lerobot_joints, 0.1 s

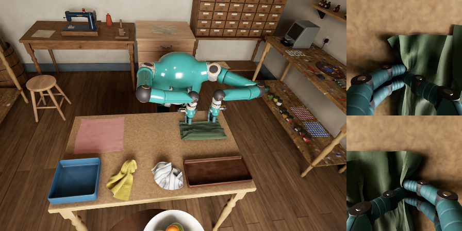R joints 126 37 -88 116 -80 76 104, 349 29 14, -6 -1 -100, -100 1 6, 0, tips 0 -5 142, 12 7 144, -12 7 144. L joints 86 76 -52 140 -87 93 84, 343 193 14, -4 -1 -100, 100 0 -4, 0, tips 0 5 141, 12 -6 144, -12 -7 144. Torso joints 371. Base. Camera 1290 -266 1000, -71 14 -69, 13 99 7
{"right_j1.pos": 126.0, "right_j2.pos": 37.1, "right_j3.pos": -87.9, "right_j4.pos": 115.9, "right_j5.pos": -80.1, "right_j6.pos": 75.6, "right_j7.pos": 104.3, "right_grip.pos": 0, "right_thumb_x.pos": 0.0, "right_thumb_y.pos": -4.9, "right_thumb_z.pos": 141.6, "right_index_x.pos": 11.5, "right_index_y.pos": 7.0, "right_index_z.pos": 144.2, "right_middle_x.pos": -11.5, "right_middle_y.pos": 7.1, "right_middle_z.pos": 144.1, "left_j1.pos": 85.9, "left_j2.pos": 76.0, "left_j3.pos": -51.7, "left_j4.pos": 139.6, "left_j5.pos": -87.1, "left_j6.pos": 93.3, "left_j7.pos": 84.0, "left_grip.pos": 0, "left_thumb_x.pos": 0.0, "left_thumb_y.pos": 5.0, "left_thumb_z.pos": 141.5, "left_index_x.pos": 11.5, "left_index_y.pos": -6.5, "left_index_z.pos": 144.0, "left_middle_x.pos": -11.5, "left_middle_y.pos": -6.7, "left_middle_z.pos": 144.3, "t1.pos": 370.6, "forward.pos": 0.0, "left.pos": 0.0, "turn_left.pos": 0.0}

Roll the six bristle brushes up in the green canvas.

{"right_j1.pos": 125.6, "right_j2.pos": 37.3, "right_j3.pos": -88.1, "right_j4.pos": 115.5, "right_j5.pos": -80.4, "right_j6.pos": 75.5, "right_j7.pos": 103.8, "right_grip.pos": 0, "right_thumb_x.pos": 0.0, "right_thumb_y.pos": 0.7, "right_thumb_z.pos": 138.9, "right_index_x.pos": 11.5, "right_index_y.pos": 1.0, "right_index_z.pos": 142.3, "right_middle_x.pos": -11.5, "right_middle_y.pos": 1.2, "right_middle_z.pos": 142.0, "left_j1.pos": 85.9, "left_j2.pos": 76.0, "left_j3.pos": -51.8, "left_j4.pos": 139.3, "left_j5.pos": -87.4, "left_j6.pos": 93.2, "left_j7.pos": 83.6, "left_grip.pos": 0, "left_thumb_x.pos": 0.0, "left_thumb_y.pos": -1.4, "left_thumb_z.pos": 139.3, "left_index_x.pos": 11.5, "left_index_y.pos": -0.4, "left_index_z.pos": 142.0, "left_middle_x.pos": -11.5, "left_middle_y.pos": -1.5, "left_middle_z.pos": 142.4, "t1.pos": 370.4, "forward.pos": 0.0, "left.pos": 0.0, "turn_left.pos": 0.0}
